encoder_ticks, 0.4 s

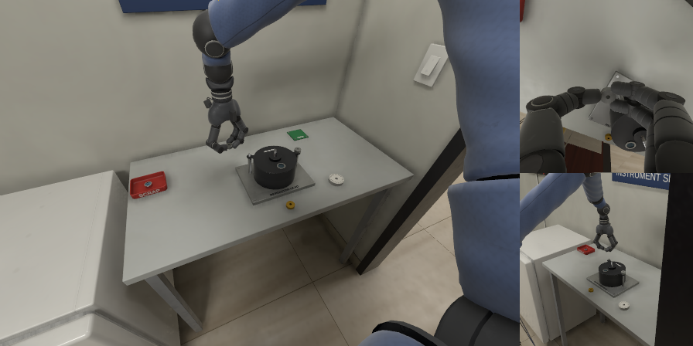R joints 132 15 -134 106 -50 30 -129, 750 -56 135, 1 0 -100, 56 -83 1, 13, tips 0 -19 158, 15 16 159, -15 17 160. Torso joints 588. Base. Head -13 43. Camera 137 -23 570, 71 -17 -68, -23 -97 0
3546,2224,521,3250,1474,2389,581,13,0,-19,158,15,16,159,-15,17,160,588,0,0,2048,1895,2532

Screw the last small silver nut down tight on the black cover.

3559,2299,508,3294,1446,2373,195,0,0,-12,155,15,10,157,-15,10,157,589,0,0,2048,1895,2532
